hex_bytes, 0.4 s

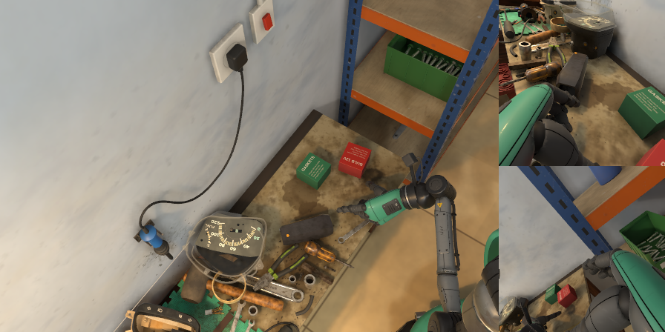R 537 912 584, -89 25 -38, -39 1 92, 96, tips 15 -12 123, 21 106 124, 4 106 125, -13 107 122, -28 104 102. L 144 1133 489, -49 69 53, 75 2 66, 66, tips 15 8 124, 16 -102 125, 6 -43 74, -10 -40 66, -22 -39 60. Camera 1165, -11 88 47, 99 12 0

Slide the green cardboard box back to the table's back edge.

8008007FF8008008000008008008008008008008008008008008008008008008009567908585AE747A7F510800800800800800800800800800800800800800800800
